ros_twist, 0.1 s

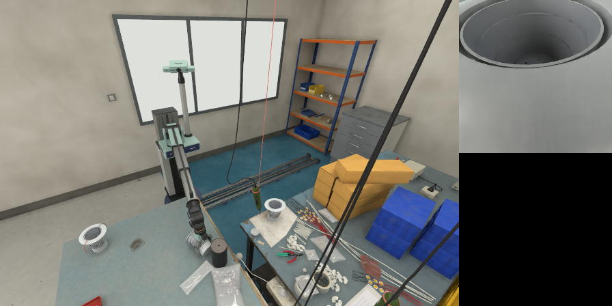R 1064 -162 44, 18 4 -98, -23 97 0, 84. Base. Camera 1782 -399 1174, -73 43 -53, 51 86 0

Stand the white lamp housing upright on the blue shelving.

twist: {linear: {x: -0.008, y: 0.000, z: 0.048}, angular: {x: 0.00, y: 0.00, z: 0.00}}
gripper: {position: 0.064}
cmd_vel: {linear: {x: 0.000, y: 0.000}, angular: {z: 0.00}}
